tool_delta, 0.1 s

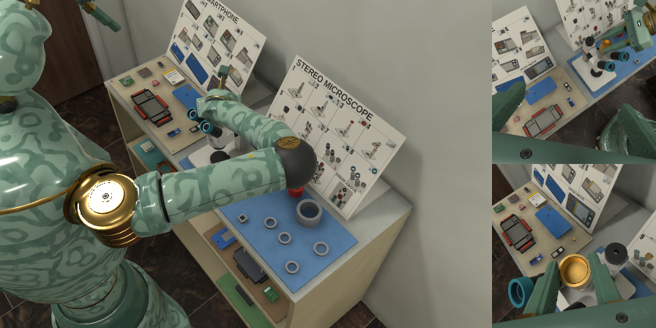R -74 875 872, -9 67 73, 99 -1 14, 34. L -304 642 965, 61 79 4, -12 14 -98, 110. Base. Camera 1139, 0 80 61, 100 0 0

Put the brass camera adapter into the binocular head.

R498500502501501500466 L500500500
